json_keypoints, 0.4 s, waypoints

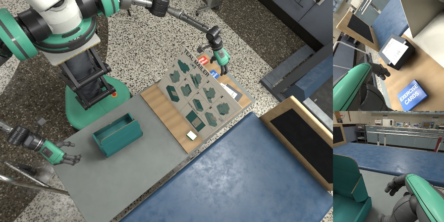R 516 -283 172, 16 57 -81, 99 -8 13, 49, tips 15 15 124, 24 79 126, 7 79 125, -10 40 66, -21 40 59. L 577 586 121, 1 17 -99, -100 2 -1, 81, tips 15 1 124, 24 -95 125, 6 -95 125, -10 -40 66, -21 -40 59. Base. Camera 842 -184 1141, -21 32 -92, 64 76 12
{"right": {"points": [496.7, -351.0, 269.3, 481.7, -280.0, 167.8, 549.6, -285.7, 177.0], "thumb": [14.7, 15.1, 124.0], "index": [23.8, 78.9, 125.6], "middle": [6.6, 78.8, 125.5], "ring": [-9.8, 40.0, 65.7], "little": [-21.2, 39.5, 59.3]}, "left": {"points": [575.6, 565.4, 238.9, 526.7, 587.1, 120.2, 627.4, 584.7, 121.0], "thumb": [14.9, 1.2, 124.3], "index": [23.7, -94.6, 125.1], "middle": [6.2, -94.5, 125.4], "ring": [-10.1, -40.0, 66.2], "little": [-21.0, -39.5, 59.3]}, "base": [0.0, 0.0, 0.000]}

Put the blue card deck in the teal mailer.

{"right": {"points": [496.8, -351.4, 269.2, 481.5, -280.3, 167.6, 550.0, -286.1, 176.9], "thumb": [14.5, 15.0, 124.0], "index": [23.8, 79.0, 124.8], "middle": [6.6, 78.7, 125.5], "ring": [-9.9, 40.0, 65.6], "little": [-21.9, 39.6, 58.8]}, "left": {"points": [584.4, 550.1, 202.5, 531.8, 580.3, 87.2, 632.9, 584.7, 86.7], "thumb": [15.2, 0.5, 124.2], "index": [23.9, -95.0, 125.2], "middle": [6.2, -94.7, 125.4], "little": [-20.6, -39.5, 59.4]}, "base": [0.0, 0.1, 0.000]}
